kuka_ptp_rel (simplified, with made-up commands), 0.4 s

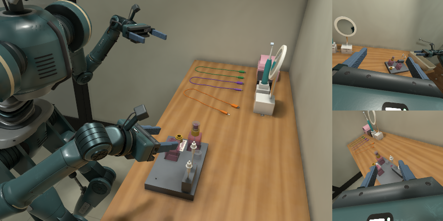R joints 22 41 -9 115 -101 62 -20, 504 -171 216, 54 74 -41, 78 -62 -8, 60. L joints -16 26 53 144 -86 66 -17, 351 312 312, 86 -51 -7, -50 -86 12, 110. Torso joints 365. Base. Camera 625 -741 662, -17 83 -53, 98 21 2

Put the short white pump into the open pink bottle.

R: PTP_REL {A1 5.06, A2 -6.83, A3 -11.20, A4 -4.32, A5 -26.90, A6 0.82, A7 14.72}
R: GRIP(25.7)
L: PTP_REL {A1 -0.11, A2 -0.21, A3 -0.04, A4 0.03, A5 -0.01, A6 -0.01, A7 -0.24}
SET_torso({t1 1.1})
